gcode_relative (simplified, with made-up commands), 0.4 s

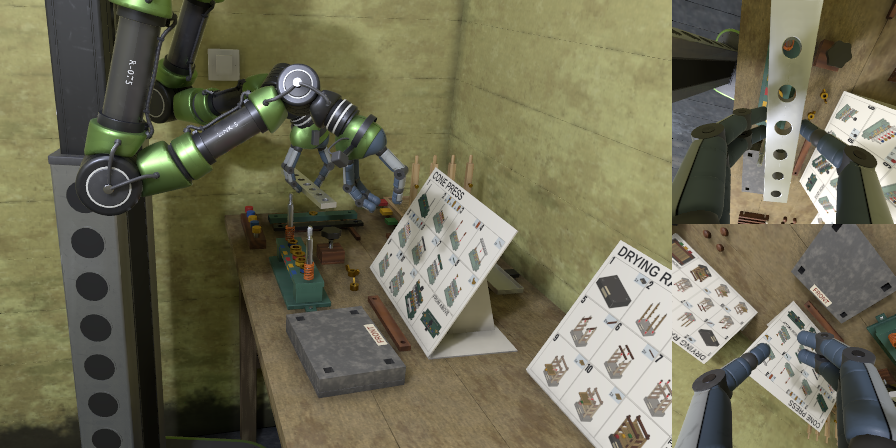R 433 -190 334, 42 4 -91, -82 43 -37, 29, tips 0 -24 146, 12 23 146, -12 23 146. L 284 163 242, -2 0 -100, 91 40 -2, 30, tips 0 23 144, 12 -24 146, -12 -24 147. Base. Camera 345 -1281 700, 1 93 -36, 100 1 5

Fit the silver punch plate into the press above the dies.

T1 G91 G1 X0.0 Y0.0 Z0.0 A0.0 B0.0 C0.0 S29.7
T2 G91 G1 X-4.0 Y-3.9 Z-16.9 A0.0 B0.0 C-2.0 S15.4
